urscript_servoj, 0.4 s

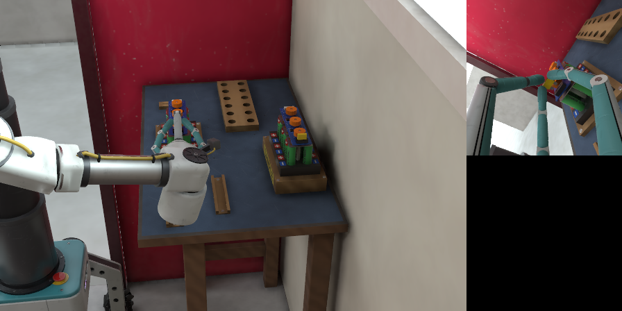R joints 14 46 -33 82 144 -73 73, 432 -110 116, 3 100 1, 0 1 -100, 11, tips 0 -6 197, 14 4 198, -14 4 198. Torso joints 455. Camera 410 -1320 804, 10 83 -55, 99 -12 -1
servoj([0.2456, 0.8088, -0.5800, 1.4253, 2.5089, -1.2746, 1.2753])
rq_move(240)
set_thumb([0.000, -0.006, 0.197])
set_index([0.014, 0.004, 0.198])
set_middle([-0.014, 0.004, 0.198])
set_torso([0.455])

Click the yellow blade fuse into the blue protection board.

servoj([0.2406, 0.8669, -0.5841, 1.5377, 2.4832, -1.1952, 1.3132])
rq_move(255)
set_thumb([0.000, -0.007, 0.198])
set_index([0.005, 0.003, 0.196])
set_middle([-0.006, 0.003, 0.196])
